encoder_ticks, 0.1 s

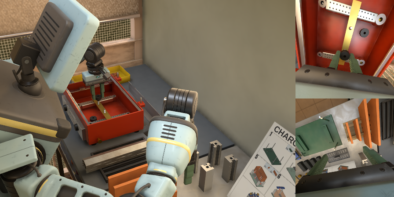R joints 129 56 -70 104 -79 115 -129, 477 -319 242, 0 0 -100, 0 100 0, 110. L joints 119 75 -82 122 93 -95 142, 420 362 99, 1 0 -100, -100 -9 -1, 29. Torso joints 346. Base. Camera 107 -1007 943, 32 79 -53, 93 -37 0
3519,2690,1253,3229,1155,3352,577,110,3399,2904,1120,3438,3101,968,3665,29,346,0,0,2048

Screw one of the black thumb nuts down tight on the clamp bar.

3519,2690,1252,3228,1154,3352,576,110,3388,2906,1115,3439,3090,980,3664,0,346,0,0,2048
